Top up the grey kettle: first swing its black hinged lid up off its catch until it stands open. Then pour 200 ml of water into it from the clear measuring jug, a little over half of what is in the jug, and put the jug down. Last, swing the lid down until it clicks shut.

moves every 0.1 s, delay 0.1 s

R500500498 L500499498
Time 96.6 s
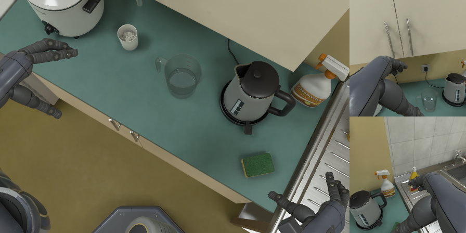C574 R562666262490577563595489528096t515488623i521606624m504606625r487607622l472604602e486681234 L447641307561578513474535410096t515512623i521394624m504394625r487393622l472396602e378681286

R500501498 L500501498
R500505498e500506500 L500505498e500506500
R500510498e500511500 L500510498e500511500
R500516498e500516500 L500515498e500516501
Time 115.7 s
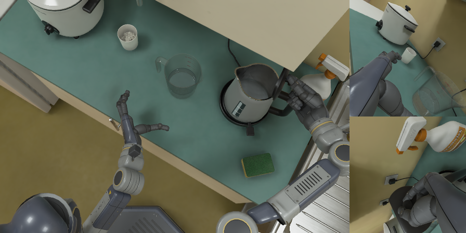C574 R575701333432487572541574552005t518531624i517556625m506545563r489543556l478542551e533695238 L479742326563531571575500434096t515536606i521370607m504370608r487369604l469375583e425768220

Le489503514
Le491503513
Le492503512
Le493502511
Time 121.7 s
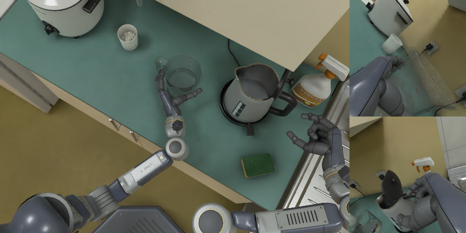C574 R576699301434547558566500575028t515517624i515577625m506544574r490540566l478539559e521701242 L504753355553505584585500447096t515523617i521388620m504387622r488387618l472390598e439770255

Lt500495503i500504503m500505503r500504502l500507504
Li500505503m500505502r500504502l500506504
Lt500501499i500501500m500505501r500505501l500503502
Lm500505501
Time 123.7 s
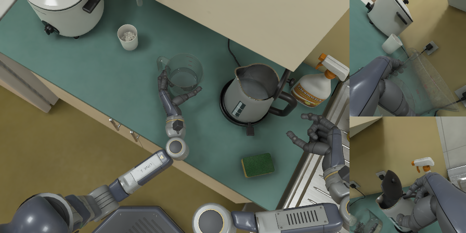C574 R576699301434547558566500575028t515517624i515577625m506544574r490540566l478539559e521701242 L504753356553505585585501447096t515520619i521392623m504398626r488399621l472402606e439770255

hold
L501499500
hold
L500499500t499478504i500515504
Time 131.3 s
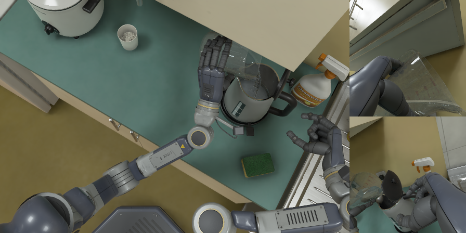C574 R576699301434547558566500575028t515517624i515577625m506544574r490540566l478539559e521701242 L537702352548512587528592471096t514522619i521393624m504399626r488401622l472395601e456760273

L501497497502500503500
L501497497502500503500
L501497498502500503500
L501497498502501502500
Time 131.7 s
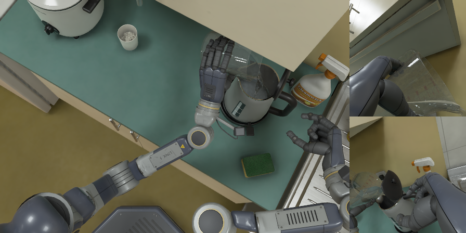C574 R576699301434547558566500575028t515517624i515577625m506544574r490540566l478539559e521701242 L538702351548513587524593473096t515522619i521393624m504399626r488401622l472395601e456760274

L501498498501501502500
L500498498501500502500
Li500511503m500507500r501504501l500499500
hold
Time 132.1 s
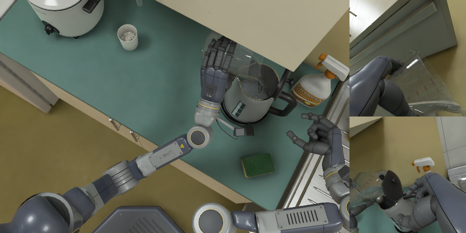C574 R576699301434547558566500575028t515517624i515577625m506544574r490540566l478539559e521701242 L538702351548513587521595475096t515522619i521393624m504399626r488401622l472394601e456760274

hold
Lr500504501l500502501
hold
hold
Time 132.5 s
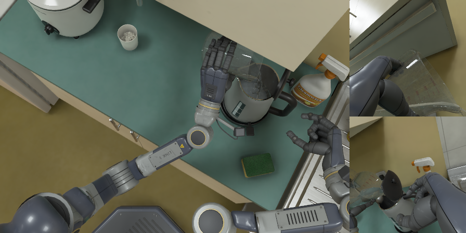C574 R576699301434547558566500575028t515517624i515577625m506544574r490540566l478539559e521701242 L538701351548513587521595475096t515522619i521393624m504399626r488401622l472395602e456760274

hold
Lr500503501l500499499
hold
hold
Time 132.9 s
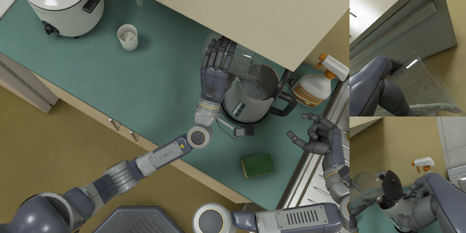C574 R576699301434547558566500575028t515517624i515577625m506544574r490540566l478539559e521701242 L538701351548513587521595475096t515522619i521393624m504399626r488400623l472395601e456760274

hold
hold
hold
hold
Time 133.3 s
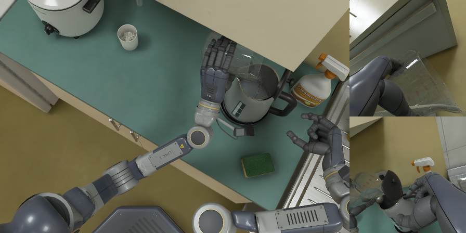C574 R576699301434547558566500575028t515517624i515577625m506544574r490540566l478539559e521701242 L538701351548513587521595475096t515522619i521393624m504399626r488400623l472394601e456760274

hold
hold
hold
L499499499499500499500
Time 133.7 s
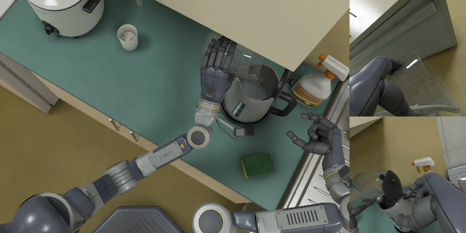C574 R576699301434547558566500575028t515517624i515577625m506544574r490540566l478539559e521701242 L538701351548513587521595475096t515522619i521393624m504399626r488400623l472394601e456760274

L498499499499500497500
L496500500498500496500
L495501500497500495500
L495501501496500493500
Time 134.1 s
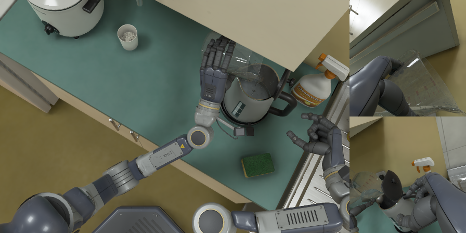C574 R576699301434547558566500575028t515517624i515577625m506544574r490540566l478539559e521701242 L537702351548513587525593472096t515522619i521393624m504399626r488400623l472394601e456760273

L494502502496500491500
L492503502495500490500
L492504502495500490500
L491504503495500490500
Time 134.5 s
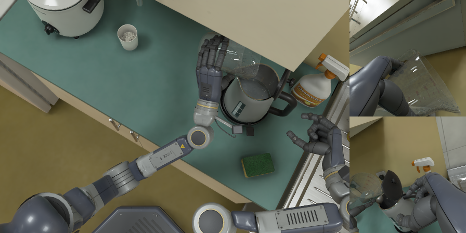C574 R576699301434547558566500575028t515517624i515577625m506544574r490540566l478539559e521701242 L535704353550512586538586466096t515522619i521393624m504399626r488400623l472394601e456760273

L489505504495500490500
L488506505495500490500
L488506505495499490500
L488506505495499490500
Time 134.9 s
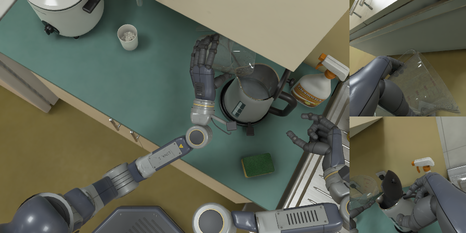C574 R576699301434547558566500575028t515517624i515577625m506544574r490540566l478539559e521701242 L530707355552511585551576459096t514522619i521393624m504399626r488400623l472394601e455761271

L488508504495500490500
L488509504495500490500
L488510504495500490500
L488510505495500490500
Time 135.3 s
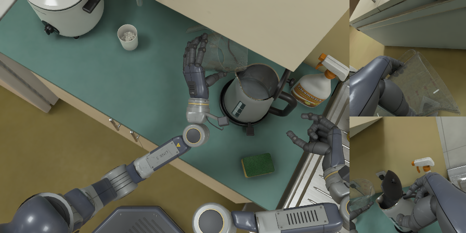C574 R576699301434547558566500575028t515517624i515577625m506544574r490540566l478539559e521701242 L525711358553509584562564454096t514522619i521393624m504399626r488400623l472394601e454762270

L488510505495500490500
L488511504495500490500
L488511504495500490500
L488512505494500489500
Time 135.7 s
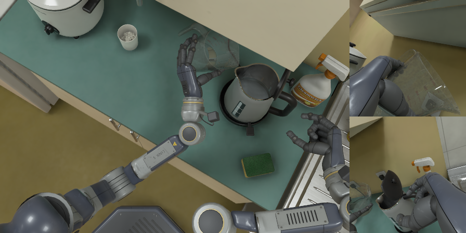C574 R576699301434547558566500575028t515517624i515577625m506544574r490540566l478539559e521701242 L520716360555508583571549449096t514522619i521393624m504399626r488400623l472394601e452763268

L488514505494500489500
L487516505494500489500
L486518505494500488500
L486520503494500487500
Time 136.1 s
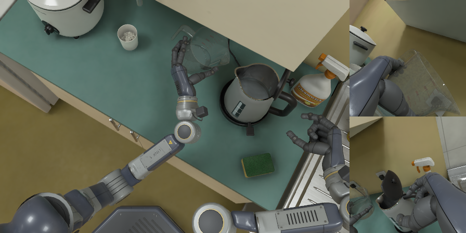C574 R576699301434547558566500575028t515517624i515577625m506544574r490540566l478539559e521701242 L515723363556506583578531445096t514522619i521393624m504399626r488400623l472394601e450765266

L485522500494499488500
L485524493494498489500
L486527487495497489500t500482505m501508501r500502500
L488526485496497491500
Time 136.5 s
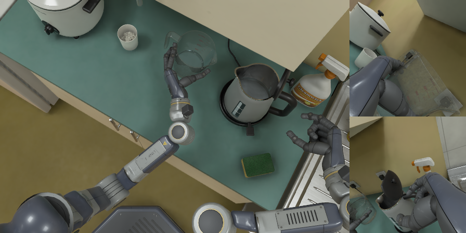C574 R576699301434547558566500575028t515517624i515577625m506544574r490540566l478539559e521701242 L509734362555503583583511445096t514521619i521393624m504399626r488400623l472394601e446768261

L491523486497498494500
L494520490498499497500
L497519494499499498500t501481504i500510503r500504501
L499517497
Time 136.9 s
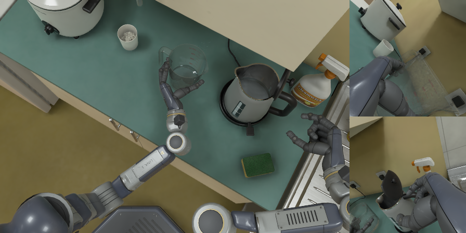C574 R576699301434547558566500575028t515517624i515577625m506544574r490540566l478539559e521701242 L505745357553502585585502447096t513522619i521393624m504399627r487400622l472394601e442769257

L500514498
L500510499
L499507499
L499505499
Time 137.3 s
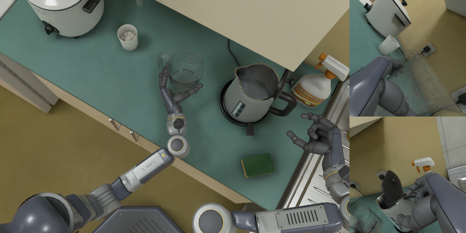C574 R576699301434547558566500575028t515517624i515577625m506544574r490540566l478539559e521701242 L505751357553502585585501447096t515521619i521392623m504399627r487399623l472394601e441770256

L500504499
hold
Li500513504m499509500r501503501
L499500499
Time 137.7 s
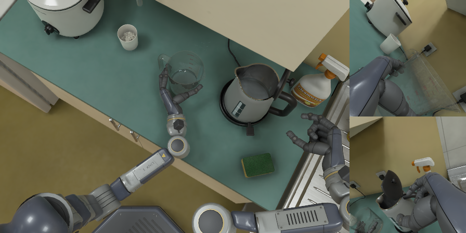C574 R576699301434547558566500575028t515517624i515577625m506544574r490540566l478539559e521701242 L505752357553502585585501447096t515521619i521392623m505399627r487399623l472394601e441770256

hold
hold
hold
hold
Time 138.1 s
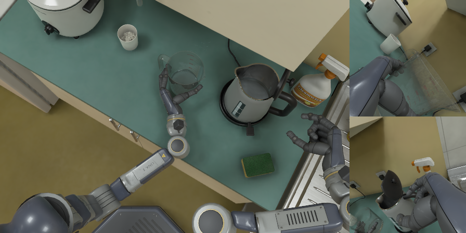C574 R576699301434547558566500575028t515517624i515577625m506544574r490540566l478539559e521701242 L505753357553502585585501447096t516521619i521392623m505399627r488399623l472394601e440770256

hold
R500500501502501501500t500504500i500497500 L500500499t498487503i500509503m500507500r500502500
R501501502503502503500t500505500i500496500 Lt499496501i500503501m500502500r500501500
R501502505505504505500i500496500 Lt500501499i500499499m500499500r500499500l500499500
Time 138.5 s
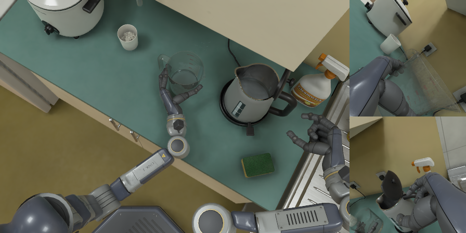C574 R576699302434545560567500574025t515519624i515575625m506544574r490540566l478539559e521701242 L505753357553502585585501447096t515521619i521392623m505398627r488399623l472394601e441770256

R501502508507506506500t500504500i500496500 Lt500502499i500497499m500498500r500498500l500498498
R502503510510507508500t500504500i500496500 Lt500502499i500493497m500496499r500496499l500497498
R502504512511509509500t500504500i500496500 Lt503503498i500494497m500495498r500495498l500496497
R503505513511510510500t500504500i500496500 Lt501507494i500488492m500488492r500485492l500490492
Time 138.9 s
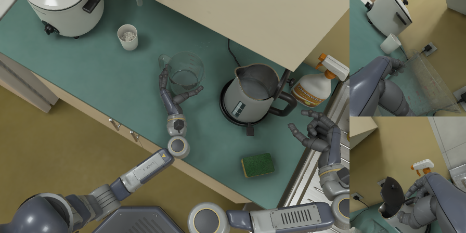C574 R578700307436530570573499568018t515524624i515570625m506544574r490540566l478539559e516704243 L505753357553502585585501447096t516525617i521387621m505395626r488396622l472391599e441770256

R503505515512509510500t500504500i500496500 L499499499t499510491i500487490m499480486r500483489l499487488
R506504520510508509500t500504500i500496500 L497499495t498505495i500490492
R508503525507506506500t500504500i500496500e502498500 L494499491t499502498i500495495m499490493r500491494l499495495
R510502528504503503500t500504500i500496500 L493499489r500493495
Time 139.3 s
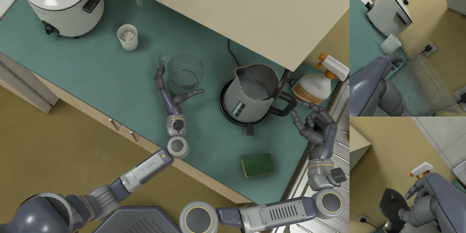C574 R580702316443510581582500558011t516529624i516565625m506544574r490540566l478539559e513705243 L504753356553502585585501447096t515534609i521374612m504376613r488379611l470378587e439770254

R510500528t499504500i500496500 L493498487
R503499524t499504500i500496500 L490497482m500499500
R494498518500501500500t499504500i500496500 L487496478
R486497512t500504500i500496500 L482495473500500500500
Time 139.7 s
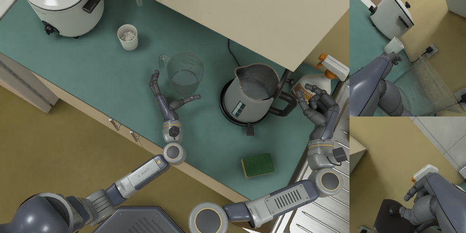C574 R583702328444507582582500557003t515534624i516561625m506544574r490540566l478539559e517704242 L500752349553502585585501447096t516533610i521373610m504373611r488373607l470378587e434771249

R482496509t500505500i500496500 L480492469499500501500
R482496507t500505500i500495500 L480487468495500503500
R484496506t500505500i501495500 L482482470491500505500
R484496506t500505500i501495500 L485479474488500507500
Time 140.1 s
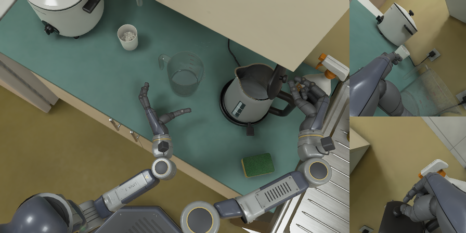C574 R576701332444507583583500556000t515539625i516555626m506544574r490540566l478539559e511704243 L492748336553509585585501447096t516533610i521373610m504373611r488373607l470378587e425772241

R483495508t501504499i501495499e489494502 L487479479487500508500
R481492509t501515494i502485494m500500498r500500498l501500498 L490482483489500507500
R480490509t502518493i503482492m500500497r500500497l501500497 L492486486492500505500
R479490512t501509497i502492497m500500497r500500497 L495490490494500503500
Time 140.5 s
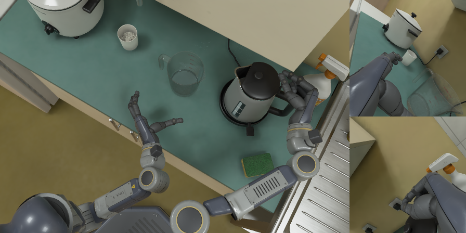C574 R568698336444507583583500556000t515542624i517552625m506544573r490540564l479539558e505702244 L486741327551529581585500447096t516533610i521373610m504373611r488373607l470378587e427772243

R479492515t501504499i501497499m500500497r500500497l501500497 L497494494496500502500
R479494520m500500497r500500497 L498497497
R480494524t500503499m500500497r500501498l500501498
R480494525t500504498
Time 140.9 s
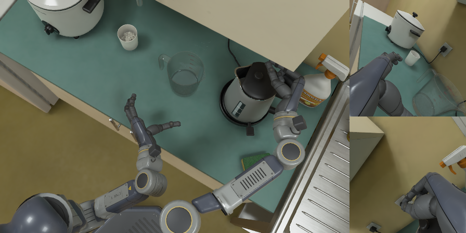C574 R559695344444507583583500556000t515542624i517553626m506544569r490540561l479539555e501701244 L485739325550534580585500447096t516533610i521373610m504373611r488373607l470378587e428772244

R480494524
R480496522t501504498
R482499520t501503499
R484504514m500500501e502499501
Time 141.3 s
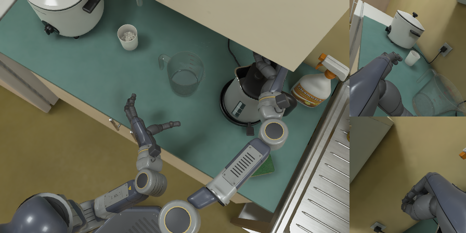C574 R550694356444507583583500556000t515542624i517553626m506544567r490541560l479540554e502700244 L485739325550534580585500447096t516533610i521373610m504373611r488373607l470378587e428772244

R486508508l500500501e497499500
R488509505i500497499e499503501
R492507502 L500499498
R496504500
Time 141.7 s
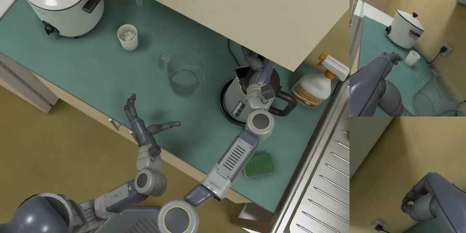C574 R544697360444507583583500556000t515541624i517553626m506544568r490541560l478540555e500701244 L485739325550534580585500447096t516533610i521373610m504373611r488373607l470378587e428771244

Ri501497499
R500499498
hold
hold
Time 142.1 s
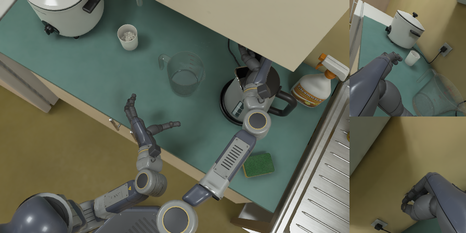C574 R544698360444507583583500556000t515541624i517553626m506544568r490541560l478540555e500701244 L485739325550534580585500447096t516533610i521373610m504373611r488373607l470378587e428772244

hold
hold
R500498498
hold
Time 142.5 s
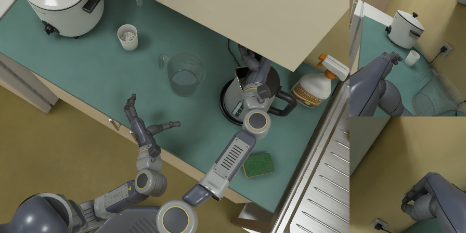C574 R544698360444507583583500556000t515541624i517553626m506544568r490541560l478540555e500701244 L485739325550534580585500447096t516533610i521373610m504373611r488373607l470378587e428772244

hold
hold
R500500498
R500502498
